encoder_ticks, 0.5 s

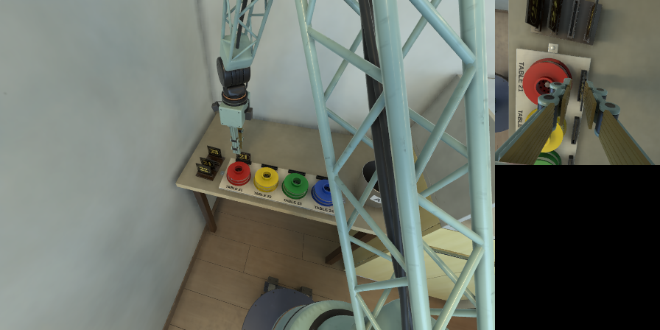R joints -36 38 110 0 32 -54, 615 427 134, 1 0 -100, 100 0 1, 23. Torso joints 155. Base. Camera 52 229 758, 60 16 -79, 26 -97 0
1636,2481,3300,2046,2407,1438,23,155,0,0,2048

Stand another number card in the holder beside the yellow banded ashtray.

1520,2491,3285,2045,2415,1586,23,155,0,0,2048
